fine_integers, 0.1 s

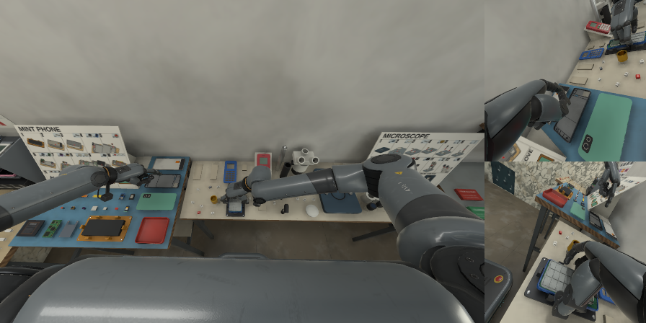R 386 38 34, -12 -2 -99, 13 99 -4, 36, tips 17 10 113, 27 82 114, 6 43 75, -13 40 67. L 424 416 140, 1 0 -100, -83 56 -1, 0, tips 35 -77 95, 30 -110 121, 6 -40 65, -13 -37 59. Base. Camera 122 2 757, 56 1 -83, 2 -100 0
38644,3834,3419,-2051,-30162,429,3574,1682,1049,11282,2706,8206,11443,560,4341,7473,-1308,4008,6692,42439,41646,13967,-14636,27719,-98,0,3538,-7725,9451,2954,-11023,12080,560,-4032,6473,-1299,-3729,5937,0,0,0

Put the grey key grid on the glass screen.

38661,3803,4213,-2053,-30165,426,3603,1695,1108,11271,2669,8176,11410,560,4361,7434,-1328,4051,6667,42429,41636,13976,-14636,27718,-99,0,3560,-7741,9463,2944,-11021,12082,560,-3966,6518,-1293,-3732,5929,7,-2,0
